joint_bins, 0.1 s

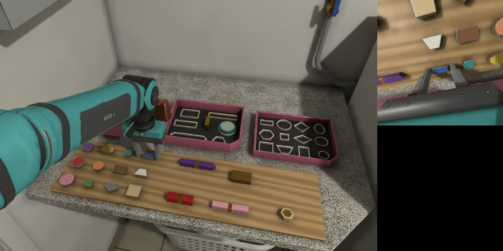R joints 10 -13 128 0 65 -5, 481 -75 29, 0 0 -100, 9 100 0, 48. Camera -86 -274 678, 73 10 -68, 11 -99 -2

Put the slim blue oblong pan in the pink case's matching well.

128 128 128 128 128 128 64
